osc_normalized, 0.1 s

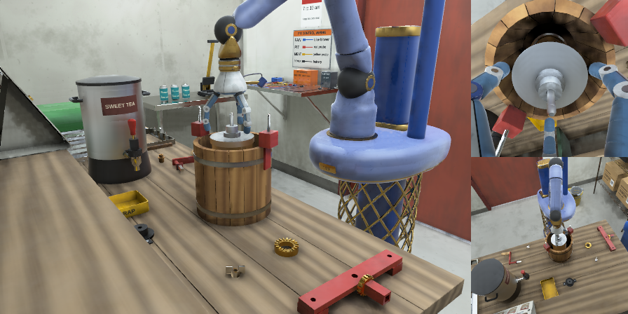R 453 -130 1039, 0 2 -100, 87 49 1, 118, tips 0 -67 147, 57 34 147, -58 33 147. Base. Camera 1057 656 1266, -59 -75 -31, -78 62 -2

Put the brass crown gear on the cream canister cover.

[0.001, 0.000, 0.097, 0.000, 0.000, 0.000, -0.67, 0.000, 0.000, 0.000, 0.000, 0.000, 0.000, 0.000, 0.000, 0.000, 0.000, 0.000, 0.000]
